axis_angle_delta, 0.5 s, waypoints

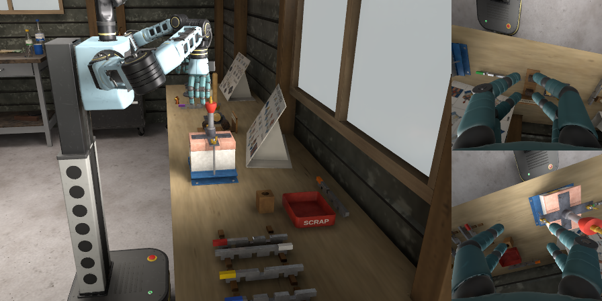R 368 -228 346, 1 1 -100, 27 96 2, 69, tips 18 -43 131, 19 43 131, -19 43 131, -19 -43 131. L 326 363 331, 0 0 -100, -18 98 0, 18, tips 19 17 131, 19 -18 131, -19 -17 131, -19 17 131. Base. Camera 274 -1536 677, 13 92 -37, 99 -14 0

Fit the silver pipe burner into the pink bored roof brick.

right position: -2.7 -6.9 -1.7; rotation: -0.11 0.08 0.99 6.3; gripper: 7.0; thumb: 0.0 0.0 0.0; index: 0.0 0.1 0.0; middle: 0.0 0.1 0.0; ring: 0.0 -0.1 0.0
left position: 0.0 0.0 0.0; rotation: 0.99 -0.16 -0.01 0.1; gripper: 1.8; thumb: 0.0 -0.1 -0.1; index: 0.0 0.0 0.0; middle: 0.0 0.0 0.0; ring: 0.0 0.0 0.0
base: 0.0 0.0 0.0
